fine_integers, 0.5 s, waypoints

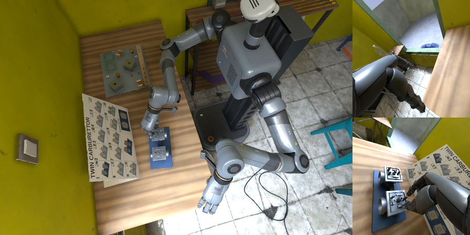R 569 149 130, 0 -1 -100, 78 62 -1, 6, tips 17 30 124, 25 63 125, 6 43 74, -13 40 66. L 423 510 238, 1 0 -100, -64 -77 0, 96, tips 17 13 122, 29 -106 123, 6 -107 125, -18 -107 121. Base. Camera 523 502 1064, -8 -38 -92, -96 29 -3
56897,14863,13022,13612,28233,-179,638,1719,3008,12412,2490,6258,12530,560,4335,7423,-1309,4001,6642,42336,50953,23815,29530,-10658,108,9600,1686,1264,12196,2906,-10598,12349,560,-10690,12459,-1799,-10702,12099,0,0,0

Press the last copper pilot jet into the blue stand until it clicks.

56362,14108,11749,13614,28251,-43,666,1727,2985,12416,2543,6259,12530,560,4336,7435,-1313,4000,6653,42346,50875,23905,29538,-10660,105,9600,1685,1264,12196,2906,-10598,12349,560,-10690,12459,-1799,-10702,12099,15,0,-1
